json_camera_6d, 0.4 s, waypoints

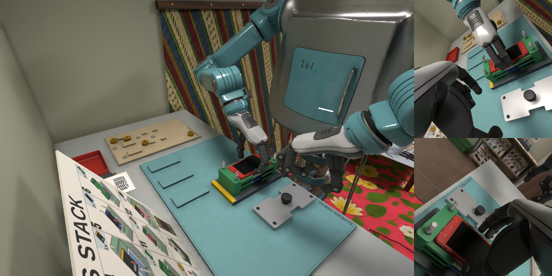R 118 63 591, -2 86 51, 57 43 -70, 56, tips 16 12 124, 21 82 125, 4 82 125. L 190 85 423, 0 85 52, 82 30 -49, 40, tips 15 -9 116, 15 -84 117, 6 -44 74. Base. Camera 443, 0 -86 -52
{"right": {"position": [0.118, 0.063, 0.591], "rotation": [0.821, -0.277, 0.498, 0.570, 0.426, -0.703], "gripper": 0.056, "thumb": [0.016, 0.012, 0.124], "index": [0.021, 0.082, 0.125], "middle": [0.004, 0.082, 0.125]}, "left": {"position": [0.190, 0.085, 0.423], "rotation": [0.574, -0.426, 0.699, 0.819, 0.297, -0.491], "gripper": 0.040, "thumb": [0.015, -0.009, 0.116], "index": [0.015, -0.084, 0.117], "middle": [0.006, -0.044, 0.074]}, "base": [0.000, 0.000, 0.000]}

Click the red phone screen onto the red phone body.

{"right": {"position": [0.118, 0.059, 0.589], "rotation": [0.822, -0.278, 0.498, 0.570, 0.426, -0.703], "gripper": 0.046, "thumb": [0.015, 0.019, 0.124], "index": [0.021, 0.077, 0.125], "middle": [0.004, 0.078, 0.125]}, "left": {"position": [0.189, 0.085, 0.423], "rotation": [0.574, -0.426, 0.699, 0.819, 0.298, -0.490], "gripper": 0.040, "thumb": [0.015, -0.009, 0.116], "index": [0.015, -0.085, 0.117], "middle": [0.006, -0.044, 0.073]}, "base": [0.000, 0.000, 0.000]}
